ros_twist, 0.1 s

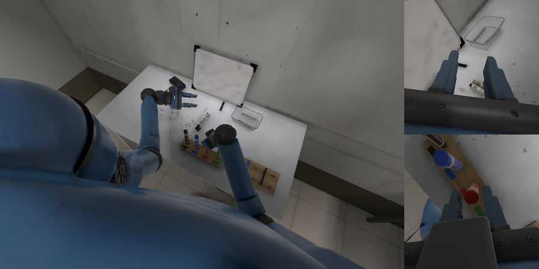R 416 134 907, 20 32 -93, 85 -53 0, 34. L 589 287 952, 52 -79 -33, -82 -36 -44, 39. Base. Camera 91 26 1603, 45 19 -87, 40 -92 0

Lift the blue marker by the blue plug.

right_twist: {linear: {x: 0.001, y: 0.000, z: 0.027}, angular: {x: 0.00, y: 0.00, z: 0.00}}
right_gripper: {position: 0.034}
left_twist: {linear: {x: 0.000, y: 0.000, z: 0.000}, angular: {x: 0.00, y: 0.00, z: 0.00}}
left_gripper: {position: 0.039}
cmd_vel: {linear: {x: 0.000, y: 0.000}, angular: {z: 0.00}}
